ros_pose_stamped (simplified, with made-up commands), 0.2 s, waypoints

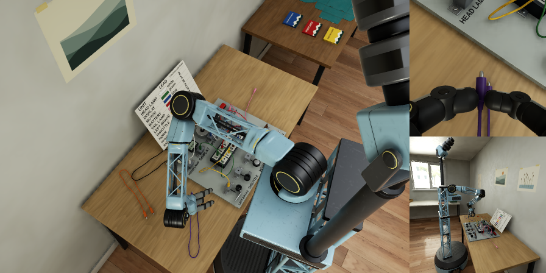R 460 26 79, 6 -65 -75, -93 -31 19, 5, tips 0 -11 158, 30 99 175, 0 17 159, -30 103 173. Base. Camera 167 583 1657, 19 -49 -85, -93 -38 0
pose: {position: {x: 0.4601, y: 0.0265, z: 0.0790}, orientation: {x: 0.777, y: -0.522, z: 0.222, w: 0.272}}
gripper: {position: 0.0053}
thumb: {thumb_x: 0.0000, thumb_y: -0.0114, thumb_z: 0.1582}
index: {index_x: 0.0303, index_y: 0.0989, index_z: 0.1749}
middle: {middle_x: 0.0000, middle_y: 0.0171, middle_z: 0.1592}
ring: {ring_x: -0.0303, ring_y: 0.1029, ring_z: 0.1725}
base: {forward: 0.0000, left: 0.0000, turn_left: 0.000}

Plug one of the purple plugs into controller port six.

pose: {position: {x: 0.4602, y: 0.0270, z: 0.0786}, orientation: {x: 0.777, y: -0.522, z: 0.222, w: 0.274}}
gripper: {position: 0.0000}
thumb: {thumb_x: 0.0000, thumb_y: -0.0044, thumb_z: 0.1532}
index: {index_x: 0.0303, index_y: 0.0973, index_z: 0.1757}
middle: {middle_x: 0.0000, middle_y: 0.0081, middle_z: 0.1552}
ring: {ring_x: -0.0303, ring_y: 0.0969, ring_z: 0.1755}
